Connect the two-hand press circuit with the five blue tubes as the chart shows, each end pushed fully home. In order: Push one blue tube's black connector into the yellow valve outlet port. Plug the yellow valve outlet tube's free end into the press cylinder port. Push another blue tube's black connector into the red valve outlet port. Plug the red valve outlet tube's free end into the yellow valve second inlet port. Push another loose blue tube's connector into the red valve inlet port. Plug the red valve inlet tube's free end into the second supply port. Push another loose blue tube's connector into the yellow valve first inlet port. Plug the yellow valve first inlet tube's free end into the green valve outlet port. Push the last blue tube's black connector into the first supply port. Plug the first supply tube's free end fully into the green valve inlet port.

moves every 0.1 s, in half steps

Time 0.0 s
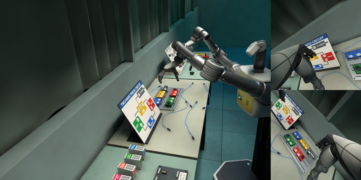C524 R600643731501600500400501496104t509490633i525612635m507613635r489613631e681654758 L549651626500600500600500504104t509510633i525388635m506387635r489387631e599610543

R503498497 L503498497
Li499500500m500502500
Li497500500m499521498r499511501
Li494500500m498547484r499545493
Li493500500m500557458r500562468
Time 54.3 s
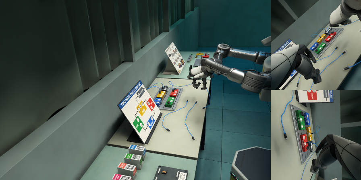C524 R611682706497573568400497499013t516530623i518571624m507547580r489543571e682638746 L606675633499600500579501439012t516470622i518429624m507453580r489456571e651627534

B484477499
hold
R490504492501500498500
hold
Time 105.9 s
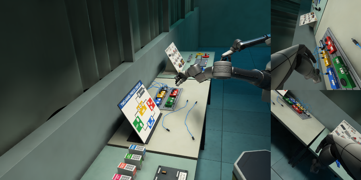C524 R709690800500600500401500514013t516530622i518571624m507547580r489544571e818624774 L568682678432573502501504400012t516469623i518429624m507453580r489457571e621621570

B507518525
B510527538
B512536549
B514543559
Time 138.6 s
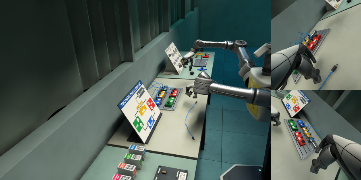C524 R608675758500600499402500478012t516530622i518571624m507547580r489543572e715631739 L600712674498600501567502426012t516470622i518429623m507453580r489456571e594643570

L527522482529464470500e480562466
L522520484530466472500
L517518487527472477500
L512512489520478486500
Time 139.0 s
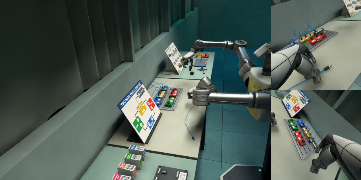C524 R608675758500600500402500478012t516530622i518571624m507547580r489543572e715631739 L604716672514596523583501445012t516470622i518429623m507453580r489456571e590657561

L508506494511490493500
hold
hold
L501498498500500500500
L503500499
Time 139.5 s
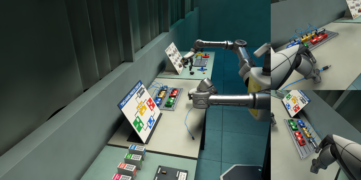C524 R608675758500600500402500478012t516530622i518571624m507547580r489543572e715631739 L605717672515595527585501447012t516470622i518429623m507453580r489456571e589661560

L506510506
L511520516
L518530523500502500500
L519536525500504500500e513522532
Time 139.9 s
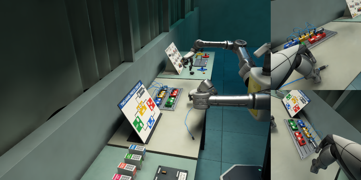C524 R608675758500600500402500478012t516530622i518571624m507547580r489543572e715631739 L607722675516595526584501446012t516470622i518429623m507453580r489456571e591665564

L512532515
L505524504
L503516499502500501500
L503508499
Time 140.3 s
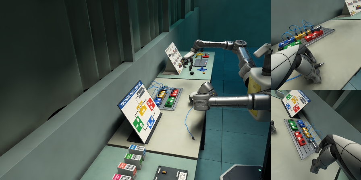C524 R608675758500600500402500478012t516530622i518571624m507547580r489543572e715631739 L609727678516595527584501445012t516470622i518429623m507453580r489456571e592668566

L501504498
hold
Lt500500501
Lt500499501i500501501
Lt501496501i501504501
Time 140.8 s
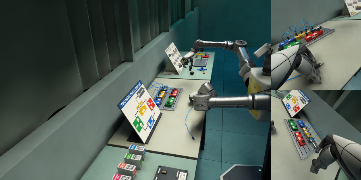C524 R608675758500600500402500478012t516530622i518571624m507547580r489543572e715631739 L609728678516595527584502445012t516470622i518429623m507453580r489456571e592669566

Li501505500
Lt501496500i501505500
Lt501496500i500505500
Lt501496500i500504500
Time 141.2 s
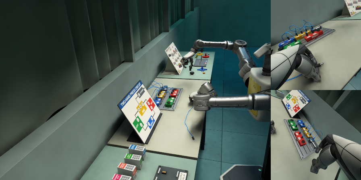C524 R608675758500600500402500478012t516530622i518571624m507547580r489543572e715631739 L608728678516595527584502445004t517465622i519436623m507453580r489456571e592669566

Lt501496501i500504501
Lt500501501i500504501
Lt500497499i500504498m500500499r500500499
Lt500496498m500500498r500500498
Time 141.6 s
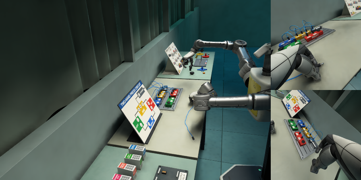C524 R608675758500600500402500478012t516530622i518571624m507547580r489543572e715631739 L608728678515595527584502445001t517463622i519439624m507453579r489456571e592669566

Lt501494498i501505498m500500498r500500497
L503502497m500500498
hold
hold
L503500497
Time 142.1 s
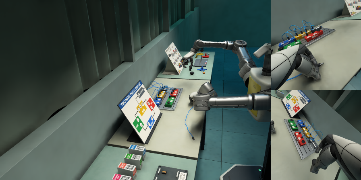C524 R608675758500600500402500478012t516530622i518571624m507547580r489543572e715631739 L608728678515595527584502445000t518462622i519439623m507453577r489456568e592669566

L503494497
L501482498
L498470499497502501500t500495499m500500499r500500499
L487450500492510506500t500495499e498444506
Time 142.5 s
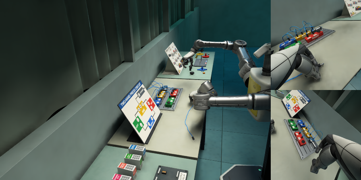C524 R608675758500600500402500478012t516530622i518571624m507547580r489543572e715631739 L608725678516595526583501445000t518461622i519440623m507453576r489456568e592666566

L477432499488516511500t500494499i501505498m500500497r500499498e497420508
L468422502482524515500t500493498i501506497m500500497r500499497e504406512
L460424501477532520500t500493498i501507497m500500497e513400519
L453430503475538525500t500492497i501508496m500500497r500499497
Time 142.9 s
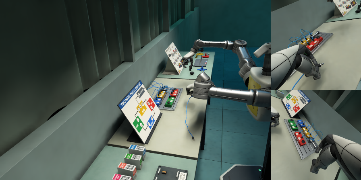C524 R608675758500600500402500478012t516530622i518571624m507547580r489543572e715631739 L601710678508599511572502430000t518461622i519440623m507453573r489455565e592646568

L449438502476540528500t501491497i502509496m500499498
L445446500477540530500t501489496i502509496
L441452499481538532500t501489496i502510495
L437460500485538533500t501488495i501511494
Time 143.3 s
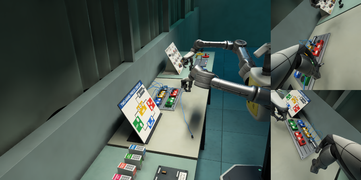C524 R608675758500600500402500478012t516530622i518571624m507547580r489543572e715631739 L589699678489599495550501414000t518460622i520440623m507452571r489454563e596632570

L434466497486540535500t501487495i501512494
L432474496488538536500t501486494r500500501e506480500
L430478495490538537500t502486494i503513493
L430484495494540538500t502485493i503514492
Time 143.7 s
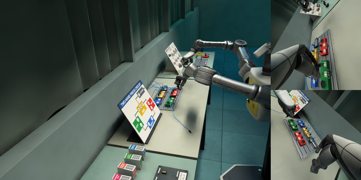C524 R608675758500600500402500478012t516530622i518571624m507547580r489543572e715631739 L570692678459591492519501402000t518460622i520441624m507452571r489454564e597627569

L430490494496540537500t502484493r500500499
L429498491501538536500t502484493i500515492
L429502493504538537500t502483492i498515491m500500499
L430508494506540538500t502482492i502516491
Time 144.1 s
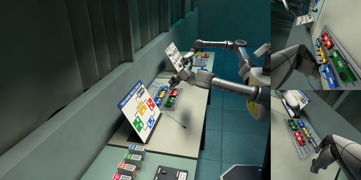C524 R608675758500600500402500478012t516530622i518571624m507547580r489543572e715631739 L553690678435575508489501401000t518460622i519441623m507452571r489454563e593632563

L433514492507540536500t502481491i503517490r500500499
L436520489511538535500t503480491m500500499
L438524490514538534500t503480490i504518489
L440532490516540535500t503479490i503519488
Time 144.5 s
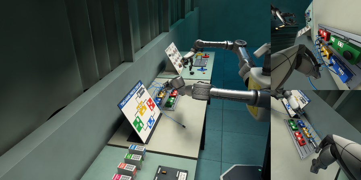C524 R608675758500600500402500478012t516530622i518571624m507547580r489543572e715631739 L540693677424557530463500407000t518460622i521441624m507452570r489454562e588648554

L446538492519538532500t503478490m500499499r500499499
L450544492517532525500t503478489i504520488
L456544492514524520500t503478489m500500499
L470536494511514512500t503480490i504518489m500500499r500500499
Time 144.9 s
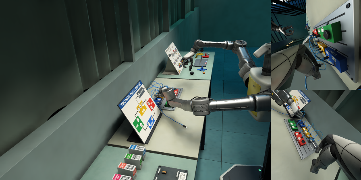C524 R608675758500600500402500478012t516530622i518571624m507547580r489543572e715631739 L527702677426534558439500421000t518460623i520441624m507451569r489453561e588671552

L482524496t503479489i504519488
L494510498t502483493i503516491
Lt501489496i502510495m500500499
Lt501489496
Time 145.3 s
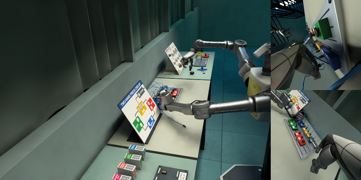C524 R608675758500600500402500478012t516530622i518571624m507547580r489543572e715631739 L524706677426531560437500422000t518460623i519441624m507451568r489454560e589675554

Lt501489496
Lt501489496
hold
Lt501489496i502511495m500500501
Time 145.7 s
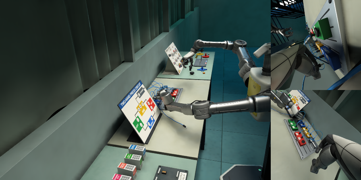C524 R608675758500600500402500478012t516530622i518571624m507547580r489543572e715631739 L524706677426531560437500422000t518460623i519441624m507451567r489454560e589675554

Lt501489496
Lt501488495
hold
L503498499
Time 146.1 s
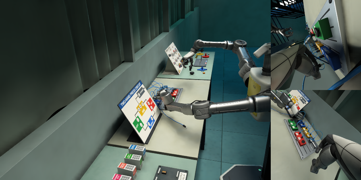C524 R608675758500600500402500478012t516530622i518571624m507547580r489543572e715631739 L524706677426531560437500422000t518460623i520441624m507451568r489454560e589675554

hold
L503500497
L504506495
L504512495
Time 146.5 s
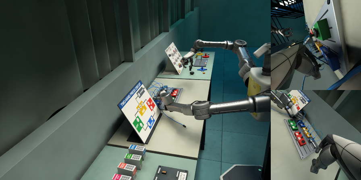C524 R608675758500600500402500478012t516530622i518571624m507547580r489543572e715631739 L524707677426531560437500422000t518460623i520441624m507451568r489454560e590676554

L504514495
L503514497
L503512497
L501510496
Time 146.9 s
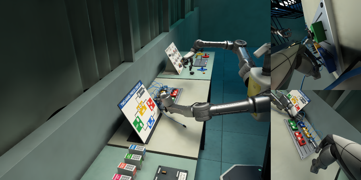C524 R608675758500600500402500478012t516530622i518571624m507547580r489543572e715631739 L524710677426531560437500422000t518460623i520441624m507451568r489454560e590679554

L501510496
L503508499
L503508499t502487495i502512494
L503508497t502484493i503514492
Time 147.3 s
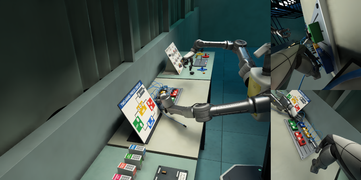C524 R608675758500600500402500478012t516530622i518571624m507547580r489543572e715631739 L524712677426531560437500422000t518461623i520441624m507451568r489454560e591680555

Lt502482492i503516490
Lt502480491i502518489
Lt502478490i503520488
Lt503476488i504522486
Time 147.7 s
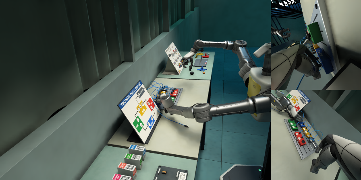C524 R608675758500600500402500478012t516530622i518571624m507547580r489543572e715631739 L524713676426531560437500422000t518460623i520441624m507451568r489454560e591681555

Lt503476488
Lt503475488
L503504499t503475488
L504510499t503475488
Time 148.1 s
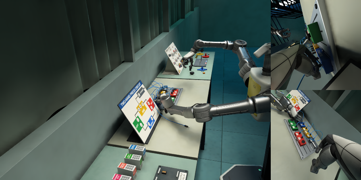C524 R608675758500600500402500478012t516530622i518571624m507547580r489543572e715631739 L524713676426531560437500422000t518461623i520442624m507451568r489454560e591681555

L505516497t503475488
L503520497t503475488
L503520499t503475488
L504518499t503475488
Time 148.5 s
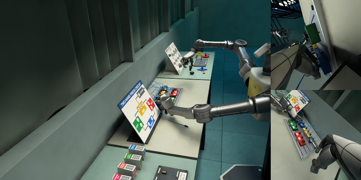C524 R608675758500600500402500478012t516530622i518571624m507547580r489543572e715631739 L524714676426530560437500422000t518461623i520442624m507451568r489454560e591683555

Lt503475488
L504518499t503475488
Lt503475488
Lt503475488
L504512499t503476489i504520487
L504508499t501486493i502511492m500501504r500501504
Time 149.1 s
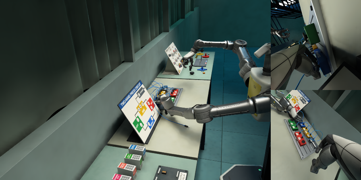C524 R608675758500600500402500478012t516530622i518571624m507547580r489543572e715631739 L524715676426531560437500422000t518461623i519442624m507451568r489454560e592683556

L503504499t500499498i500497498m500501508r500503507
L503500497t499506499i499490500r500502506
L503494497t499507500i499490501r500501506
L503490497502500501500t499506500i499491501m499500502r500500505
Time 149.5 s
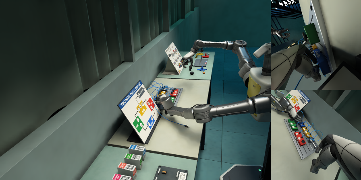C524 R608675758500600500402500478012t516530622i518571624m507547580r489543572e715631739 L524715676426531560437500422008t517467622i518432624m507452576r489456569e591682555

L504490493t500502500i500497500m499500502
L504492493i499500500m500500502
L504492493t500499500i500501500m500500502
L510490491i500501500m500500502
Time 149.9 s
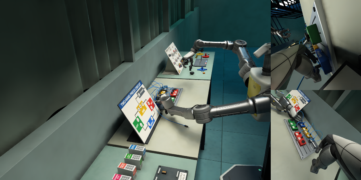C524 R608675758500600500402500478012t516530622i518571624m507547580r489543572e715631739 L525714675426531560437500422009t517467622i518431624m507453578r489456571e591682554

L518484485t500502500i500499500m500500502
L529474478
L535462470m500500501
L546450463497500497500
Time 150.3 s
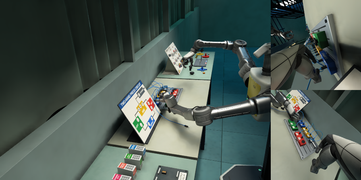C524 R608675758500600499402500478012t516530622i518571624m507547580r489543572e715631739 L531707670426531559438500422012t516469622i518430624m507453580r489456571e589680545

L559438463493502489500
L573430465484502480500
L585424465474502470500
L594422466468502462500
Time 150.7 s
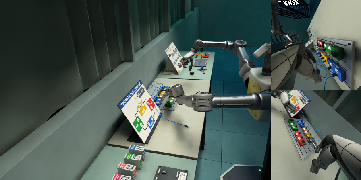C524 R608675758500600500402500478012t516530622i518571624m507547580r489543572e715631739 L548693663433551555437500423012t516469622i518429624m507453580r489456571e585652534

L596426465466500457500
L599438464466498457500
L602454460467498461500
L604474459470500465500
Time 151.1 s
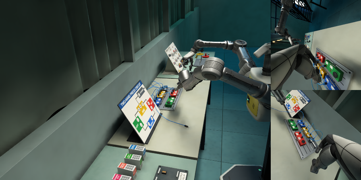C524 R608675758500600499402500478012t516530622i518571624m507547580r489543572e715631739 L571683655452579539437500422012t516469622i518429624m507453580r489456571e599607541

L602488460475500468500
L582494469479500474500
L556496479485500482500
L528498491
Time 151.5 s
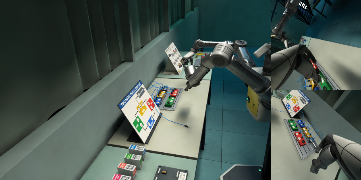C524 R608675758500600500402500478012t516530622i518571624m507547580r489543572e715631739 L587682649466590528437501422012t516469622i518429624m507453580r489456571e611590546

hold
hold
hold
B497501500
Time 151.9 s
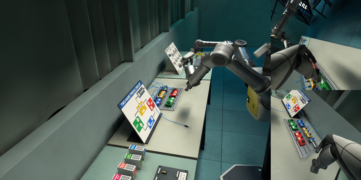C524 R608675758500600500402500478012t516530622i518571624m507547580r489543572e715631739 L587682649466590528437501422012t516469622i518429624m507453580r489456571e612590547

L503498497 B487505501
B474509503
B466511503
B468511502
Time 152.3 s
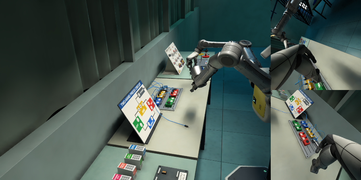C524 R618675751500600500403500478012t516530622i518571624m507547580r489543572e724631734 L598682642466590528437501422012t516469622i518429624m507453580r489456571e622589541

B481507501
hold
hold
hold
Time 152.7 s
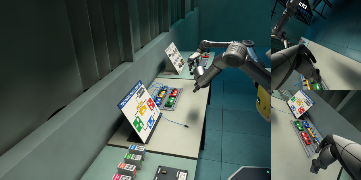C524 R619676751500600499403500477012t516530622i518571624m507547580r489543572e727631732 L599683642466590528438501422012t516469622i518429624m507453580r489456571e626590540

L506496496500500500500
hold
hold
hold
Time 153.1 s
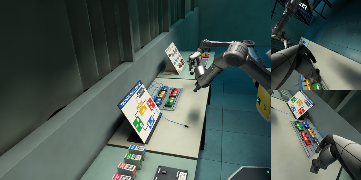C524 R621675750499600500403499478012t516530622i518571624m507547580r489543572e727631732 L601682641466590528438500422012t516469622i518429624m507453580r489456571e626589540

hold
hold
R503496492 L502498494500498500500
R496498473498496499500 L501494484500490500500
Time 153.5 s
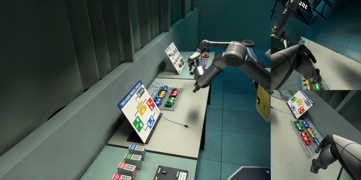C524 R620675749500600499403500477012t516530622i518571624m507547580r489543572e727631732 L600683640466590527439500421012t516469622i518429624m507453580r489456571e626590540

R487502451496492499500 L496492469499478497500
R474508422494488500500 L485492444499466497500
R464514399492486499500 L477494423497456497500
R462518388492486497500 L473494404497452495500
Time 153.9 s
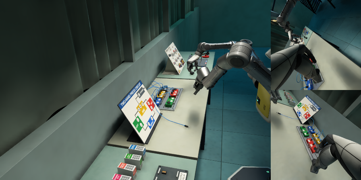C524 R613678731502600495405500468012t516530622i518571624m507547580r489543572e723629732 L596681627462591515463500407012t516469622i518429624m507453580r489456571e627587529

R464520387494488498500 L470496395497452495500
R462522386494488500500 L469500391497454495500
R462524386492488499500 L468502388497456495500
R464526389492490497500 L468504388499458496500
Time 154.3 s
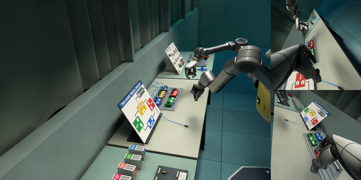C524 R605684706504599490408500460012t516530622i518571624m507547580r489543572e713626732 L588682602463593502497501400012t516469622i518429624m507453580r489456571e629587509

R462526388494492498500e433478492 L466506387499460496500
R462526386494492500500e426476488 L465508385499460496500
R462524386496490501500 L466508387499460496500e519518424
R464528387496490501500 L466508387499458496500e513540411
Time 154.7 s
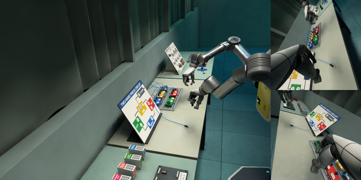C524 R596690682506599487411500454012t516530622i518571624m507547580r489543572e698622730 L581684577468594492528501404012t516469622i518429624m507453580r489456571e634591489

R462528388494492500500 L464510387499458496500e510562402
R462528388494492498500 L466514387499456496500e514560414
R462530388494490498500 L465516389502454494500e518552428
R462530388494490500500 L468516401502452494500e513546443
